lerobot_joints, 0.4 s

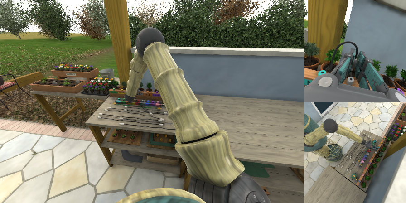R joints 126 11 1 94 38 68 155, 956 -471 179, 72 -69 -1, -69 -72 0, 12. Torso joints 570. Base. Head -36 35. Camera 122 -52 616, 66 -48 -57, -59 -81 0
{"j1.pos": 126.1, "j2.pos": 10.9, "j3.pos": 0.9, "j4.pos": 94.3, "j5.pos": 38.2, "j6.pos": 68.4, "j7.pos": 155.3, "grip.pos": 11, "t1.pos": 570.2, "forward.pos": 0.0, "left.pos": 0.0, "turn_left.pos": 0.0, "pan.pos": -35.9, "tilt.pos": 35.0}

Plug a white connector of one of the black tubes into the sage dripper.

{"j1.pos": 123.1, "j2.pos": 11.2, "j3.pos": 0.4, "j4.pos": 94.0, "j5.pos": 36.9, "j6.pos": 69.9, "j7.pos": 158.0, "grip.pos": 0, "t1.pos": 570.2, "forward.pos": -0.1, "left.pos": 0.0, "turn_left.pos": 0.0, "pan.pos": -35.8, "tilt.pos": 35.0}
